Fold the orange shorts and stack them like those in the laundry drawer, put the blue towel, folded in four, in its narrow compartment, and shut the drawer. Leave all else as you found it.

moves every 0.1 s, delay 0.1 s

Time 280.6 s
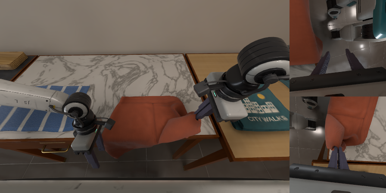C552 R549593300500599514498486599004e619511268 L450627270501594465502465406060e385528283 E500552

hold
hold
L499488510502500500500
L499476520505500500500
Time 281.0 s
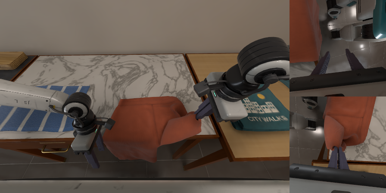C552 R549593300500599514498486599004e619511268 L450627270501594465502465406060e385528283 E500552

L499471523506500501500
L500472523506500501500
L500472523506500500500
L499472523506500500500e499481494
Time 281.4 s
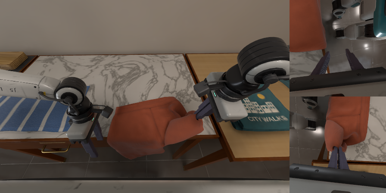C552 R549593300500599514498486599004e619511268 L450616279500596473502473404060e383521280 E500552

L499472523506500500500
L500475524505500501500
L504486529504501500500
L509498534503502500500
